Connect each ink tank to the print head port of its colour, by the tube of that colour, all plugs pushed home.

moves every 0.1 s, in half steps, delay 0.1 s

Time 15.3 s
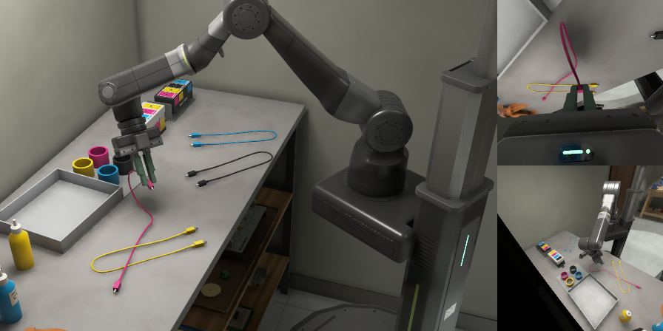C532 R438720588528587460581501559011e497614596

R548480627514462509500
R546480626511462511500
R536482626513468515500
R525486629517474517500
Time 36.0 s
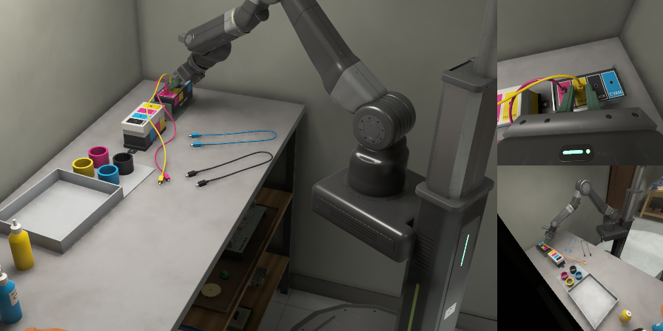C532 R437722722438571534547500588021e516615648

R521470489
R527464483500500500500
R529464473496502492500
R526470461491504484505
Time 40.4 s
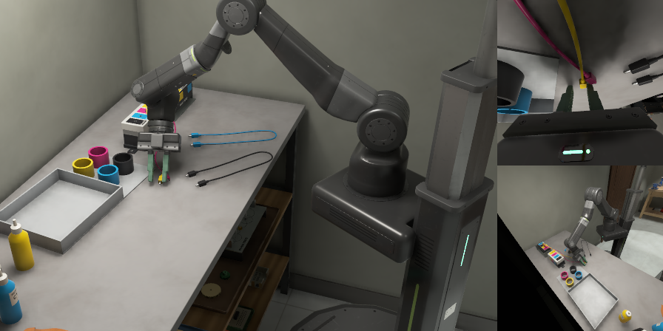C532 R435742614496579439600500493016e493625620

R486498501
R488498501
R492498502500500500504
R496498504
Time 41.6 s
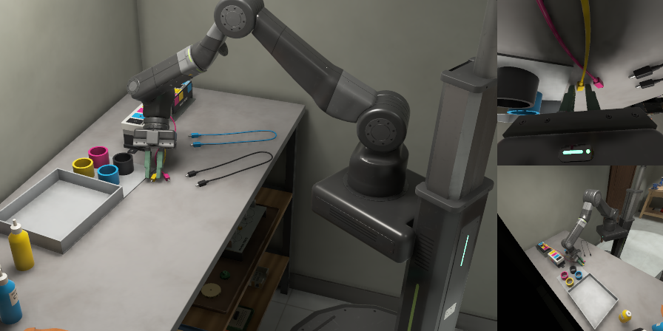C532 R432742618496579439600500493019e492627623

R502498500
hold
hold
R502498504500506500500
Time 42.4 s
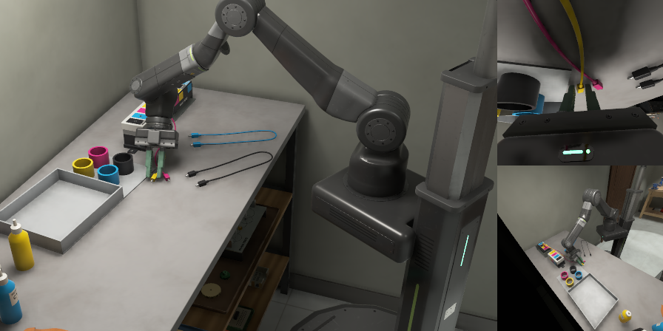C532 R433742620491579440599500486019e493626624

R502498500500502502500
R502498500
R504498500500500500481
hold
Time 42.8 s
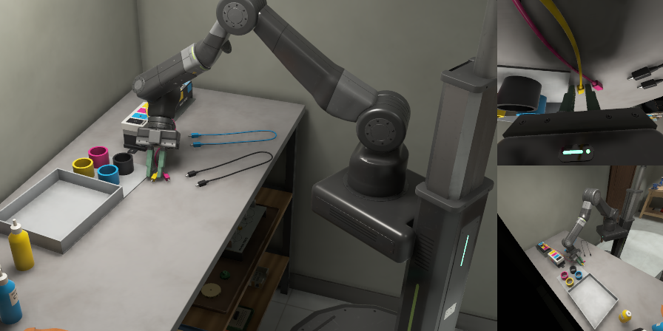C532 R433742620490579440599500484019e493626624

R502498500
hold
hold
hold
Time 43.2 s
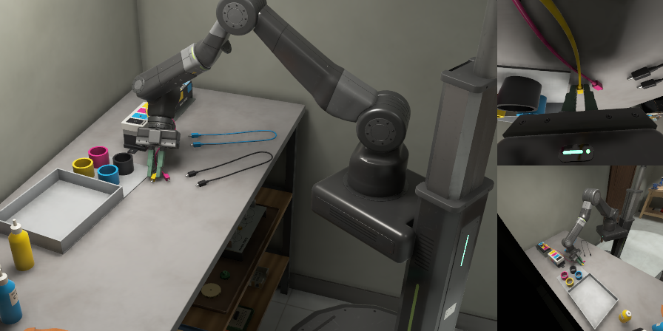C532 R433742620490579440599500484011e493626624

hold
hold
R502488500
R504476500
R508460502502496500500
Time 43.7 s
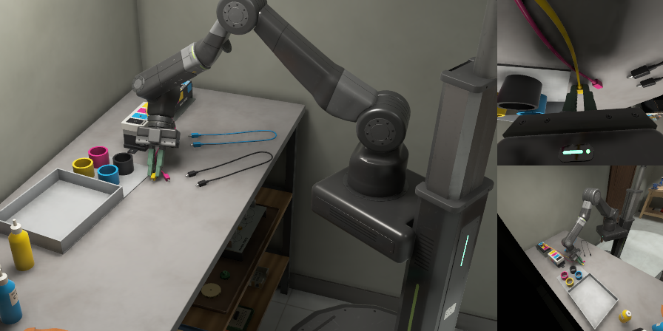C532 R433740620490579440599500484011e494624624

R514450507504488500500
R523448515508474500500
R533454526510462501500
R542462534514452501500
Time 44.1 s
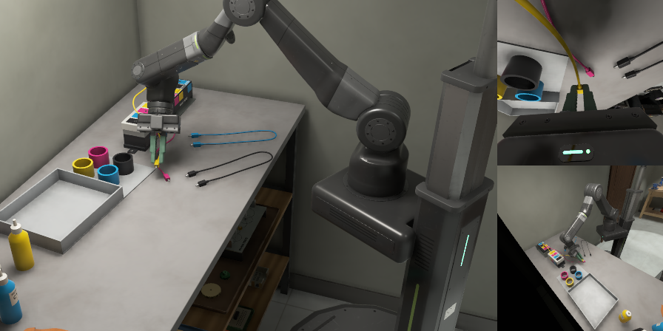C532 R437730624500582443600501502011e498619622

R550470543518444501500
R552474545518440503500
R552474545518438507500
R550474545518438509500
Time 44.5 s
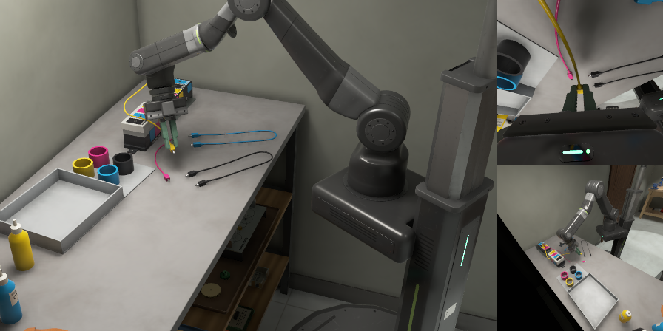C532 R448724633519589459590501544011e501614620

R550474545516438509500
R548474546515438511500
R544474548513440515500
R536474550513444519500
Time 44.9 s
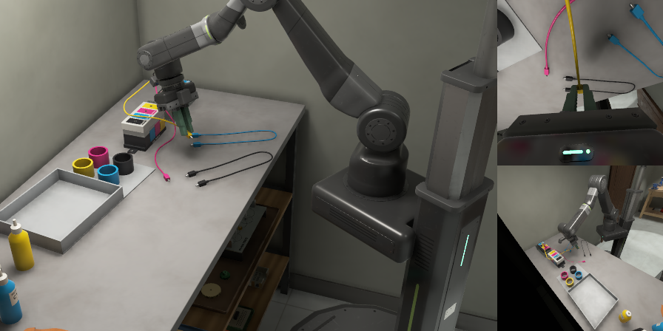C532 R457718643525595480560501580011e507607618

R521478555515450525500
R499480564518462535500
R476482573520472543500
R458482578519482553500
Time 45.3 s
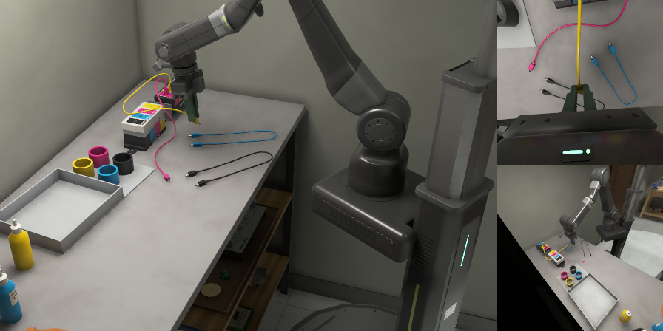C532 R457714657505600498533500594011e517600618

R446484583519488559500
R444482585519490563500
R442480581517492563500
R440480575513492559500
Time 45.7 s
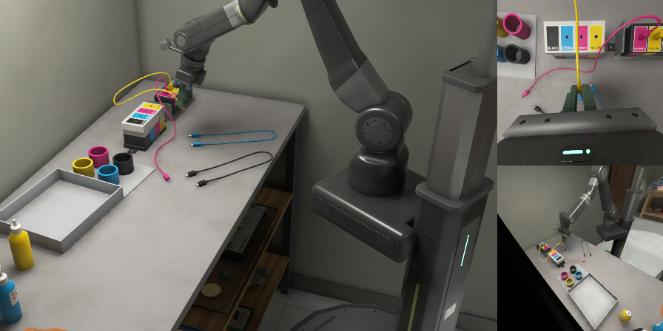C532 R445711675460591510524500597011e523597624

R441484567511494555500
R437492555512496549500
R438498539508498540500
R445508521505500528500
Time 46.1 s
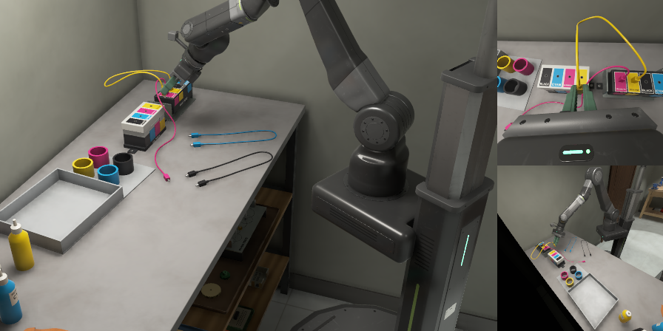C532 R431709687431571514520500598011e521602633

R455516512503500520500
R472520505501500512500
R488520501500500506500
R496516498500500504500
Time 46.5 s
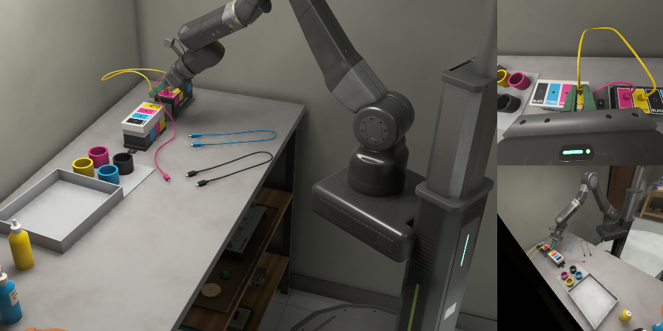C532 R424713689425564516520500598011e517607637

R500510498
R502504498
hold
hold
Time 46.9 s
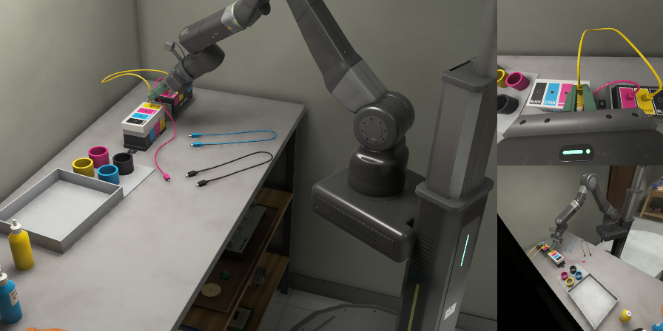C532 R424715689424563516520500598011e516608638

hold
R502498500
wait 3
R502504498
R502508498
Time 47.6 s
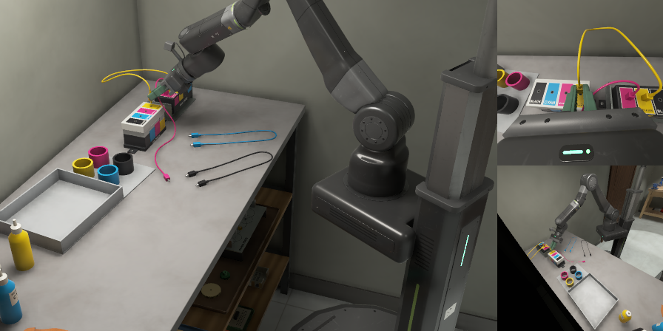C532 R424716689424563516520500598011e516608638

R502512498
R502512498
R502516498
R502518500
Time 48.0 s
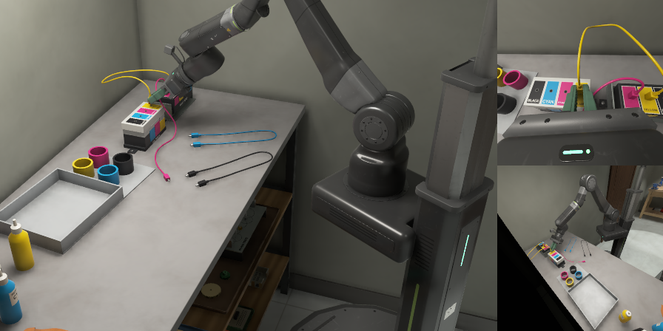C532 R424718689424563516520500598011e515609639

R502526500500500498500
R502534500500500496500
R502540500498500494500
R502546500498500492500
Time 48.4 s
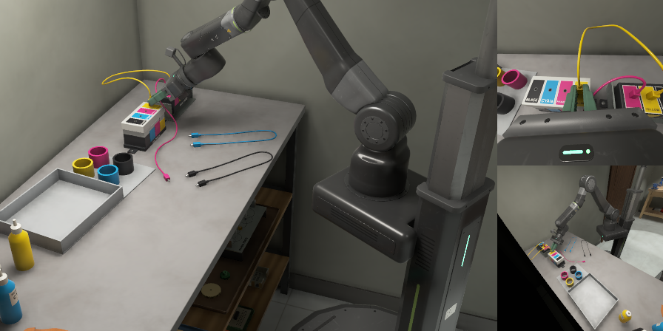C532 R424720689423562516520500598011e514611641

R502542500497500488500
R502544500497500484500
R502544500497500482500
R502542500495500482500
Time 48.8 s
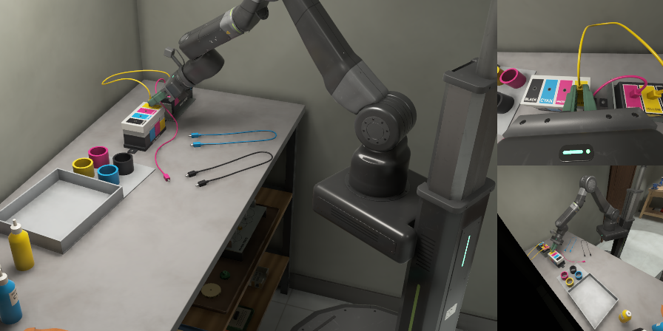C532 R424720689425564516520499598011e513611639

R502530500497500488500
R502516500498500498500
R502502500500500502500
R504492500500500502500
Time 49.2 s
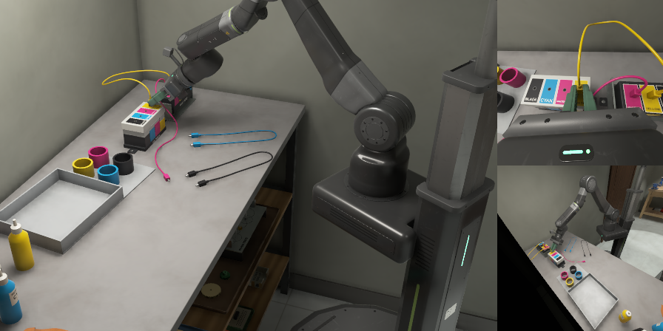C532 R424720689425565515520500598011e514610639

R502490500
hold
hold
R504496498500500500500
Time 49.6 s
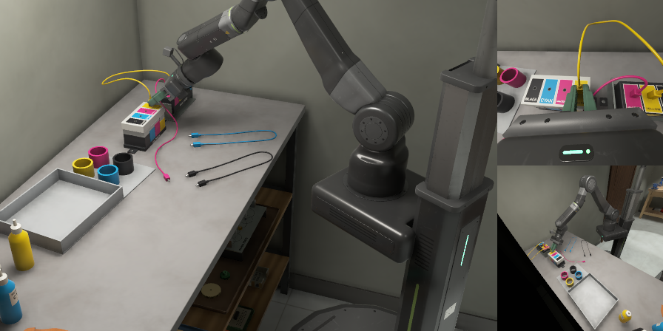C532 R424720689426565515520500598011e514610639

hold
hold
hold
R504496498500500502510
hold
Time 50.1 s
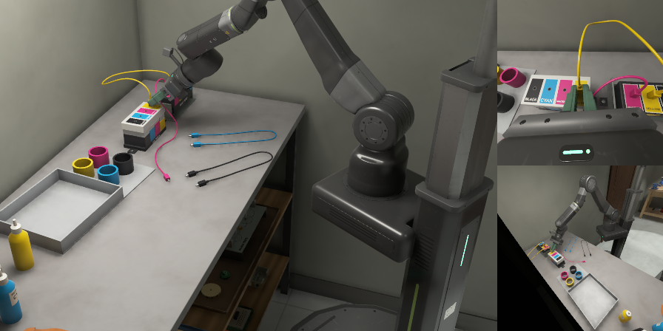C532 R424720689426565515520500598011e514610639

hold
hold
R504498500
R508490498
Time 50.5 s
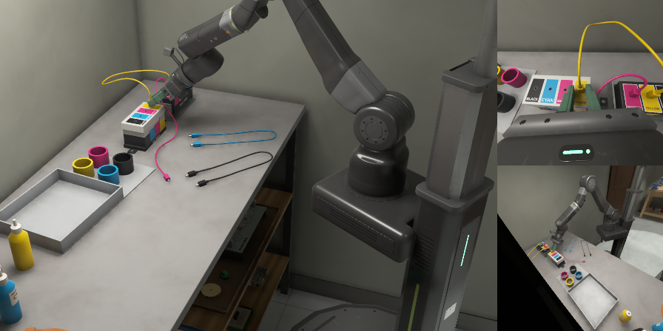C532 R424719689425565515520500598021e515610639

R516478497
R528468493
R535464488500502498500
R533462480499508490500
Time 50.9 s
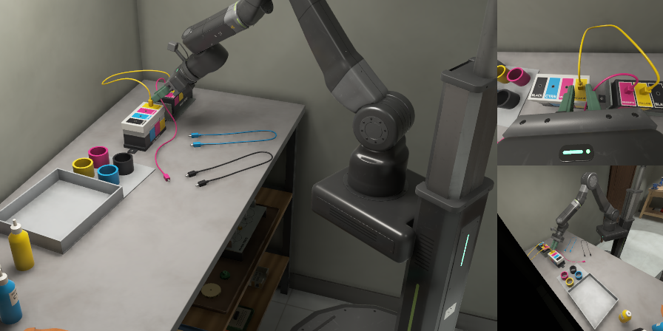C532 R429713688426565516521500598021e519604636

R527462471497512484505
R518468469495514480500
R512474467493514478500
R508476462491518476500
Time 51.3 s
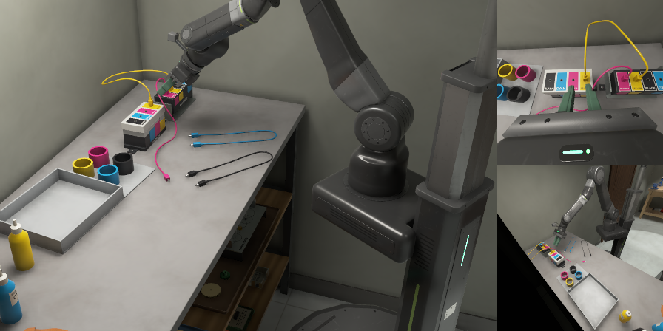C532 R434707681438576519530500595026e522598625

R508470456489522471500
R509464444486528463500
R509460434480534459500
R510464428476536457500
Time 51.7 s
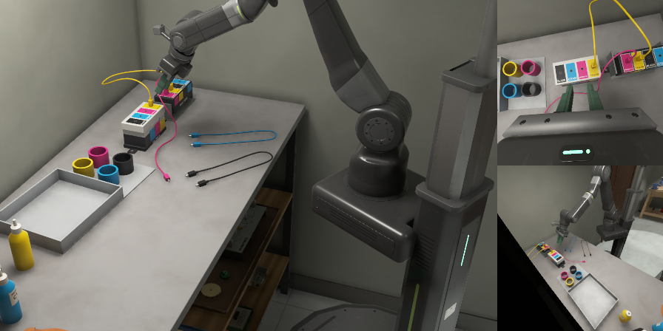C532 R435699669464591520549501587026e522595616

R508478426472534457500
R508502422468534458500
R508528418466536460500
R506556416462536462500
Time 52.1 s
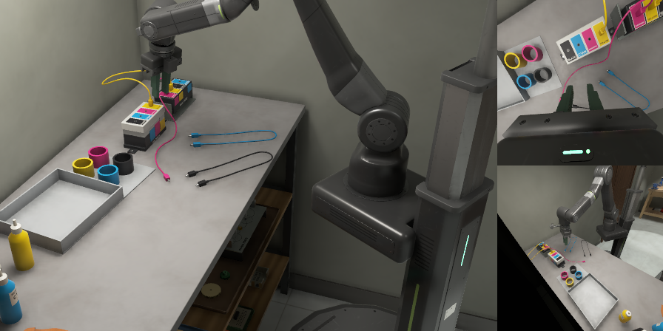C532 R436699652497600504570499571026e513601613

R504574418460534466500
R504582420459532470500
R504578424461530476500
R505572438469524482500
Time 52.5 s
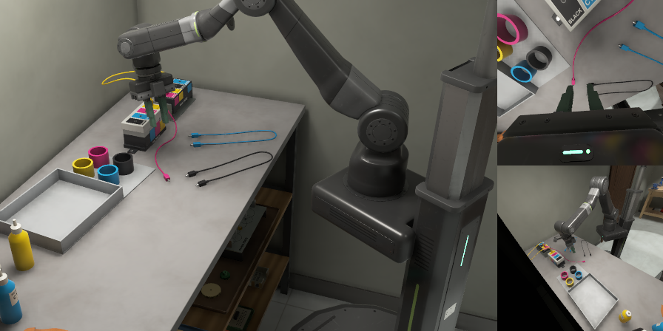C532 R437716635517595473585499552026e500614616

R504562454479516489500
R506550470486508495500
R507536482494504500500
R506524492
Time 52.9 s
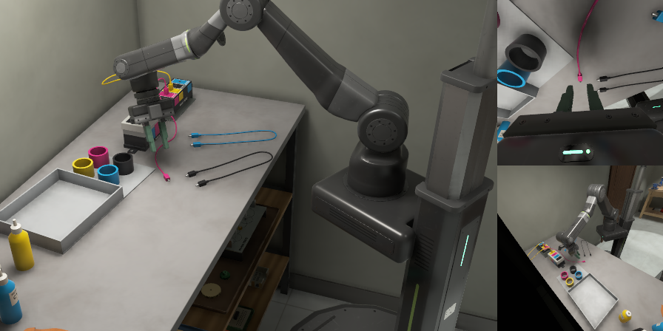C532 R437727628520590462589499545026e495621617

R504514496
hold
hold
hold
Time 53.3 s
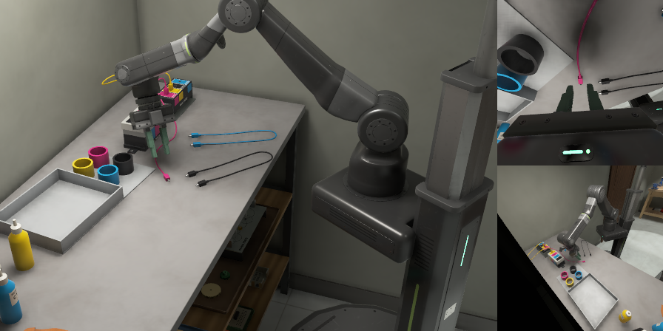C532 R437729628520590462589500545026e494621617

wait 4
R504502498
R506510492
R511524485
R513534481
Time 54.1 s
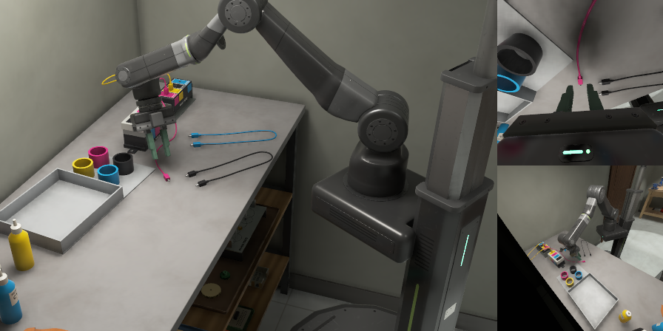C532 R438732626520590462589500545026e493622616

R513538479498500500500
R513536481
R511532485
R507522490
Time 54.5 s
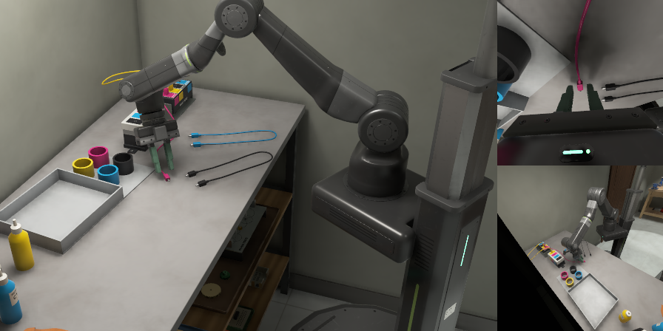C532 R441740622520590461589500545026e491624615

R504512496
R504506498
hold
hold
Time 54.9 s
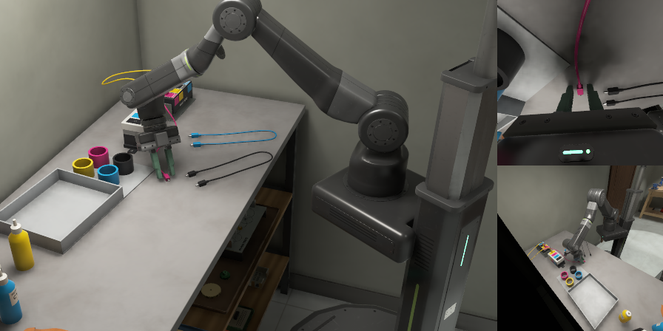C532 R441743621520590461589500545026e491625615

R502498500500500500474
hold
hold
hold
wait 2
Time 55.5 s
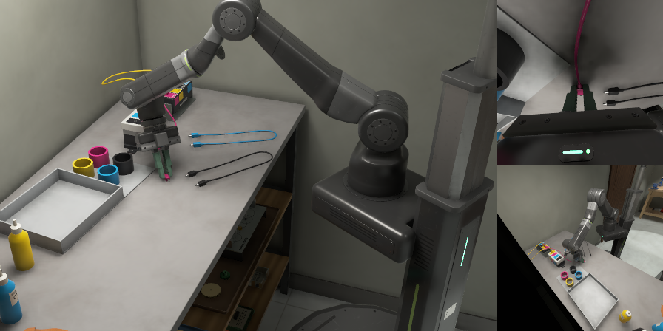C532 R441743621520590461589500545011e490626615

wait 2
R502488500
R502476500
R504458504502496502500
R503442512502488502500
R505428524502476502500
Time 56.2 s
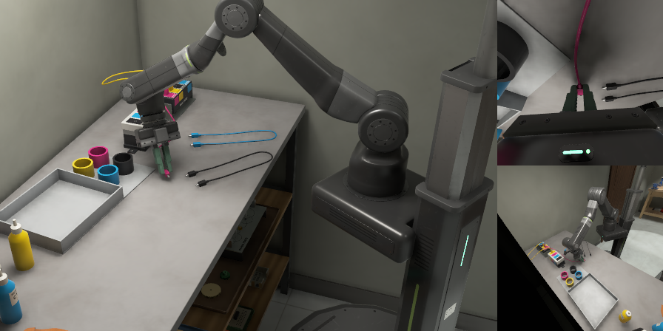C532 R441736622520590462588500547011e494621614

R504424538502464502500
R503422550504454502500
R505424560504446502500
R503428564506444506500
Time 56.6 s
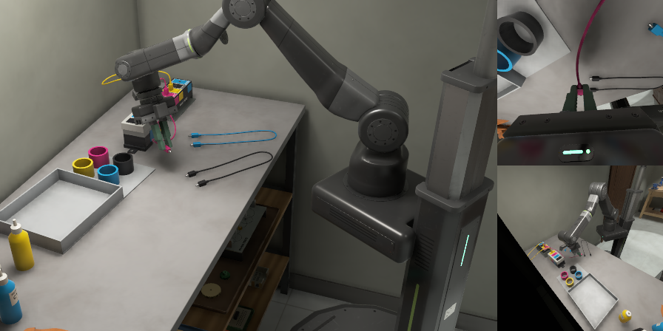C532 R441720631528592471570500571011e497617615

R501436564509450512500
R499454560515462523500
R495470558518474533500
R491486556522486545500
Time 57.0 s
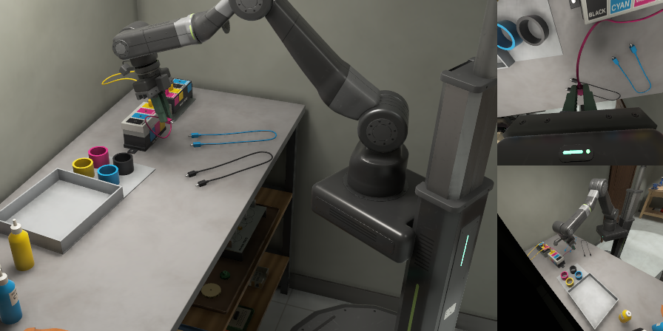C532 R441708645523597489543500590011e504610615

R487496555523496553500
R487500553523500555500
R487500553523500557500
R485498553525500559500
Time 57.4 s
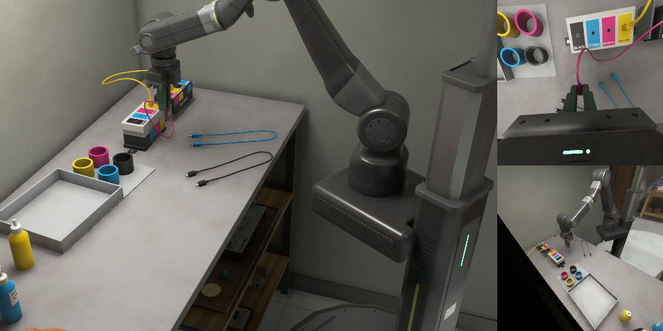C532 R438708657485599506539500592011e516599615

R487496555525502559500
R487494553523502557500
R489492552523502555500
R486494543519500551500
